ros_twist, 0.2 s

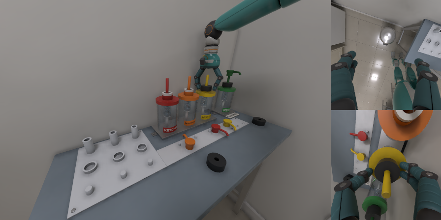R 421 -602 177, -4 1 -100, 100 7 -4, 59, tips 0 -38 145, 12 38 147, -12 38 146. L 490 290 368, 0 0 -100, 0 -100 0, 126, tips 0 75 145, 12 -74 147, -12 -74 147. Base. Head -45 24. Camera 174 -65 294, 65 -64 -41, -70 -71 0

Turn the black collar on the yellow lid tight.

right_twist: {linear: {x: 0.005, y: -0.008, z: 0.001}, angular: {x: 0.09, y: -0.04, z: 2.07}}
right_gripper: {position: 0.059}
right_thumb: {thumb_x: 0.000, thumb_y: 0.000, thumb_z: 0.000}
right_index: {index_x: 0.000, index_y: 0.000, index_z: 0.000}
right_middle: {middle_x: 0.000, middle_y: 0.000, middle_z: 0.000}
left_twist: {linear: {x: 0.000, y: 0.000, z: 0.000}, angular: {x: 0.00, y: 0.00, z: 0.00}}
left_gripper: {position: 0.126}
left_thumb: {thumb_x: 0.000, thumb_y: 0.000, thumb_z: 0.000}
left_index: {index_x: 0.000, index_y: 0.000, index_z: 0.000}
left_middle: {middle_x: 0.000, middle_y: 0.000, middle_z: 0.000}
cmd_vel: {linear: {x: 0.000, y: 0.000}, angular: {z: 0.00}}
head: {pan: 0.00, tilt: 0.00}
